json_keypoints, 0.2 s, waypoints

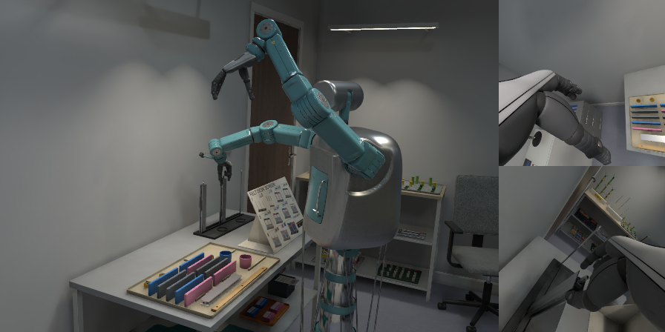R 403 -652 243, -1 -8 -100, -67 -74 7, 26, tips 16 23 123, 15 85 125, 7 43 70. L 476 183 706, 0 0 -100, -100 0 0, 96, tips 15 12 123, 21 -106 124, 4 -106 125. Base. Camera 660 1595 750, -17 -97 -18, -99 16 4
{"right": {"points": [403.9, -642.2, 363.0, 418.2, -635.0, 241.9, 387.4, -668.8, 244.9], "thumb": [16.3, 23.1, 122.9], "index": [15.5, 85.1, 124.6], "middle": [6.7, 42.8, 70.1]}, "left": {"points": [476.7, 182.5, 826.1, 418.5, 182.6, 706.2, 534.5, 182.7, 705.9], "thumb": [15.2, 12.0, 123.1], "index": [21.2, -105.7, 124.2], "middle": [4.1, -106.2, 125.3]}, "base": [0.0, 0.0, 0.000]}

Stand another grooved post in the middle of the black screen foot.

{"right": {"points": [408.4, -637.7, 362.3, 430.3, -622.0, 240.5, 384.8, -672.4, 244.9], "thumb": [15.1, -0.3, 123.2], "index": [15.4, 80.2, 125.2], "middle": [6.7, 43.5, 73.7]}, "left": {"points": [478.7, 183.8, 825.2, 420.3, 183.8, 705.4, 536.3, 183.9, 705.0]}, "base": [0.0, 0.0, 0.001]}
